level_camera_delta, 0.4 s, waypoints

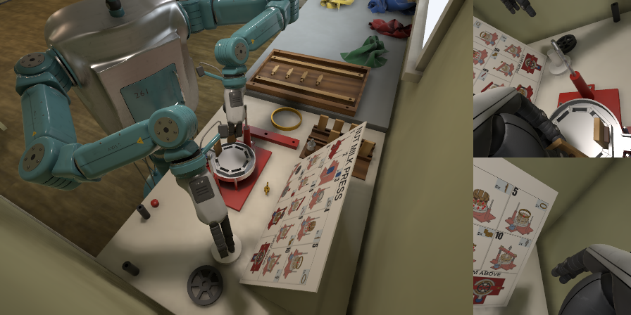R -69 483 216, 1 100 0, 38 -1 -92, 96, tips 15 -12 123, 21 105 125, 4 106 125. L -48 534 539, -13 98 17, -23 -20 95, 3, tips 14 -37 124, 21 -54 126, 4 -56 125. Base. Camera 1482, -5 78 63, 100 6 0

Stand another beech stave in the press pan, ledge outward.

R500501500500500500499t500500500i500501499m500500500 L486516497501495501497t501487496i499510496m500504498 B500500500
